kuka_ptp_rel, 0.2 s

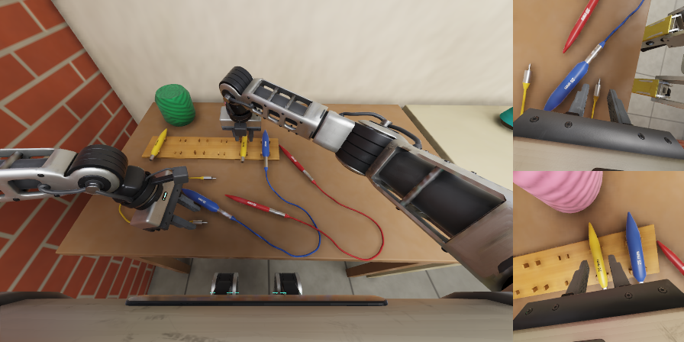R joints 66 -1 -69 66 -134 90 61, 538 42 54, 27 -1 -96, -3 -100 0, 36. L joints 86 70 -113 139 -102 52 -24, 267 157 46, -1 -40 -92, -100 3 0, 34. Torso joints 387. Base. Head 0 54. Camera 113 0 450, 59 0 -81, 0 -100 0

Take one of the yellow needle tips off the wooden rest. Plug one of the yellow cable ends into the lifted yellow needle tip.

R: PTP_REL {A1 -0.24, A2 -0.54, A3 -0.14, A4 -1.43, A5 0.12, A6 -0.66, A7 -0.52}
R: GRIP(31.9)
L: PTP_REL {A1 -1.02, A2 0.29, A3 -0.55, A4 -0.48, A5 -0.78, A6 -0.79, A7 -1.26}
L: GRIP(22.5)
